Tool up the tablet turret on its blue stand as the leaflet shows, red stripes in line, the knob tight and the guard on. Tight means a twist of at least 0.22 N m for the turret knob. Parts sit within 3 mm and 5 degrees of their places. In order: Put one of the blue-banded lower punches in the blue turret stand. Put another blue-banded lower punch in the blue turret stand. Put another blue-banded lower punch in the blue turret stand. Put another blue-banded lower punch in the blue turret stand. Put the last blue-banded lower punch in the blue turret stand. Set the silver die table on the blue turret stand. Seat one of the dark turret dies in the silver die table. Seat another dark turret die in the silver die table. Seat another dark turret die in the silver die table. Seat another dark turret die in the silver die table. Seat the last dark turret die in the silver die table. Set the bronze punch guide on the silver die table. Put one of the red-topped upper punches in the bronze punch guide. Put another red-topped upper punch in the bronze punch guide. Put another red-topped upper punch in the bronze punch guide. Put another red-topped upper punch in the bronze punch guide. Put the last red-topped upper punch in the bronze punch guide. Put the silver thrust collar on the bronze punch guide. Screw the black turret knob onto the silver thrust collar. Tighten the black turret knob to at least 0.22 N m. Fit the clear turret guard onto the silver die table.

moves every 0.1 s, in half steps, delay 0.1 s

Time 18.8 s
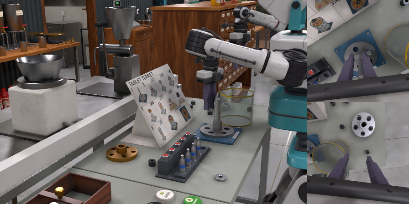C517 R606596702500600500566500575054e675551722 L559627634500600500573500569023e540545564

L443500440500488500500
L451500419498486499500e485496416
L464498406498484499500e491490406
L477498399499484502500e497492400
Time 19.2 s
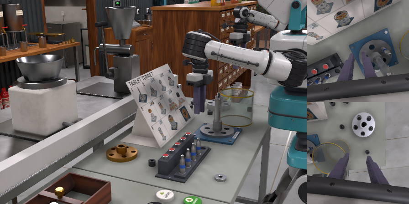C517 R606596702500600500566500575054e675551722 L548627619500600500566500576023e537545549

L486500396499486502500e504496397
L490498396498486499500e511500397
L490498396498484499500e519504395
L490500396498484499500e527508397
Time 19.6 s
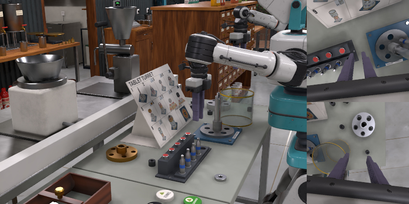C517 R606596702500600500566500575054e675551722 L544626596500600501557499582023e537544525

L492504397498486499500
L491510399497490501500
L493520419497494501500
L497532451498496499500
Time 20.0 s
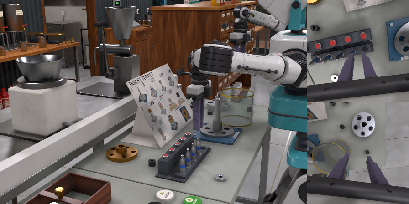C517 R606596701500600500566500575054e675551722 L542628574499600501549500587023e544548502

L497540477
L497542493
L500532500
L500516500
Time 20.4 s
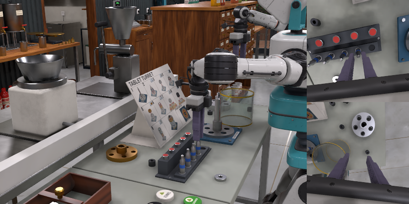C517 R606596702500600500566500575054e675551722 L542636570500600500548500588023e547553496

hold
hold
L500498500500500500477
hold
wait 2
